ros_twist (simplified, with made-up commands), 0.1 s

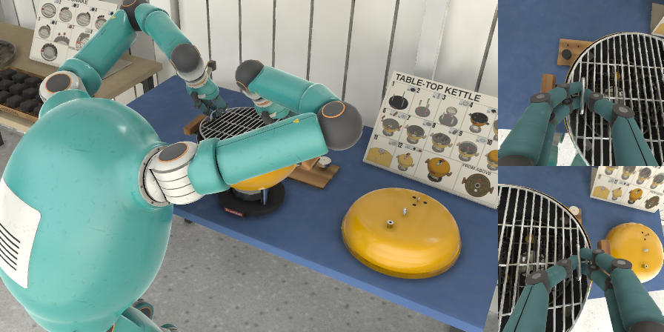R 478 -170 254, 53 -7 -84, 27 -93 24, 0, tips 0 -9 145, 12 5 146, -12 -2 144. L 416 50 253, 48 13 -87, 28 -96 1, 0, tips 0 8 146, 12 -6 146, -12 0 144. Base. Camera -450 -960 987, 58 58 -57, 71 -71 -1

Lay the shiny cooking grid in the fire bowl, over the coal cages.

right_twist: {linear: {x: 0.001, y: -0.006, z: -0.087}, angular: {x: 0.00, y: -0.04, z: 0.09}}
right_gripper: {position: 0.000}
right_thumb: {thumb_x: 0.000, thumb_y: 0.000, thumb_z: 0.000}
right_index: {index_x: 0.000, index_y: 0.000, index_z: 0.000}
right_middle: {middle_x: 0.000, middle_y: 0.000, middle_z: 0.000}
left_twist: {linear: {x: -0.026, y: -0.005, z: -0.083}, angular: {x: 0.01, y: 0.06, z: 0.11}}
left_gripper: {position: 0.000}
left_thumb: {thumb_x: 0.000, thumb_y: 0.000, thumb_z: 0.000}
left_index: {index_x: 0.000, index_y: 0.000, index_z: 0.000}
left_middle: {middle_x: 0.000, middle_y: 0.000, middle_z: 0.000}
cmd_vel: {linear: {x: 0.000, y: 0.000}, angular: {z: 0.00}}
